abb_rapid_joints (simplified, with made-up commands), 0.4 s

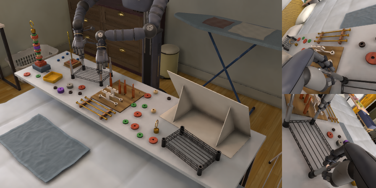R joints 39 37 -58 91 52 -48 -1, 552 -121 108, 2 2 -100, 71 70 3, 11, tips 15 32 124, 24 57 126, 7 59 126, -10 41 64, -22 40 58. L joints 48 14 -64 72 9 -89 95, 625 129 109, 4 0 -100, -71 -70 -3, 10, tips 16 -33 125, 24 -57 126, 6 -60 125, -10 -42 58, -22 -41 52. Torso joints 816. Base. Camera 1665 1278 982, -65 -51 -57, -62 79 0
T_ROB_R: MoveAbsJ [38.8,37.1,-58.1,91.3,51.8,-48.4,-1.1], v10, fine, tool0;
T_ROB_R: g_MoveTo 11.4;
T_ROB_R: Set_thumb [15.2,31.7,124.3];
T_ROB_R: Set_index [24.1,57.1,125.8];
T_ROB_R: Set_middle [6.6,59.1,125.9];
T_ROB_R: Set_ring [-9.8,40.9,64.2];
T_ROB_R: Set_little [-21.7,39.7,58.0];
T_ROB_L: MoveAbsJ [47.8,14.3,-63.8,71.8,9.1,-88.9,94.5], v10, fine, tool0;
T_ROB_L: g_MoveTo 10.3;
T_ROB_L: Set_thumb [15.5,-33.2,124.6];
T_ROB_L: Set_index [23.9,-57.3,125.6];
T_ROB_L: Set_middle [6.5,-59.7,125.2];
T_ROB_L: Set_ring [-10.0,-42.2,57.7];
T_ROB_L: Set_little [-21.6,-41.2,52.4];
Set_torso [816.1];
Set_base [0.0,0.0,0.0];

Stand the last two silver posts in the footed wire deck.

T_ROB_R: MoveAbsJ [38.5,36.6,-58.3,90.2,51.6,-47.6,-1.6], v20, fine, tool0;
T_ROB_R: g_MoveTo 7.5;
T_ROB_R: Set_thumb [15.7,34.2,124.3];
T_ROB_R: Set_index [23.8,55.7,125.4];
T_ROB_R: Set_middle [6.6,57.9,125.5];
T_ROB_R: Set_ring [-9.8,40.8,64.3];
T_ROB_R: Set_little [-20.6,39.6,57.4];
T_ROB_L: MoveAbsJ [47.5,14.0,-63.9,70.6,8.8,-87.9,94.7], v20, fine, tool0;
T_ROB_L: g_MoveTo 0.0;
T_ROB_L: Set_thumb [16.5,-41.1,121.7];
T_ROB_L: Set_index [22.7,-53.2,123.9];
T_ROB_L: Set_middle [6.3,-57.0,123.3];
T_ROB_L: Set_ring [-9.9,-41.1,60.7];
T_ROB_L: Set_little [-21.3,-39.8,55.2];
Set_base [0.1,0.0,0.0];
